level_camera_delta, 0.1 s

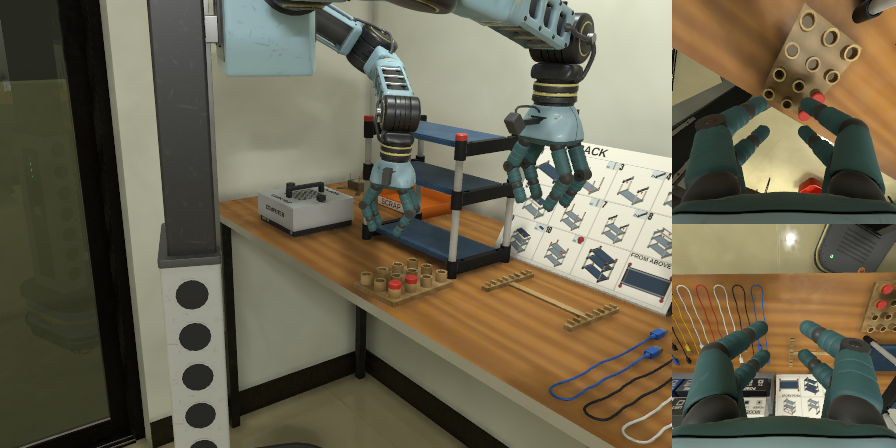R 305 237 862, 0 100 0, -57 0 82, 32, tips 19 -24 131, 19 24 131, -19 24 131, -19 -24 131. L 106 378 1152, -7 100 2, 92 7 -39, 34, tips 18 25 131, 19 -25 131, -19 -25 131, -19 25 131. Base. Camera 1297, 0 31 95, 100 -1 0

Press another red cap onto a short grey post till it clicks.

R500500500i500500500m500500500r500499500 L505549436499469494499t500500500i500500500m500500500r500500500 B500500500
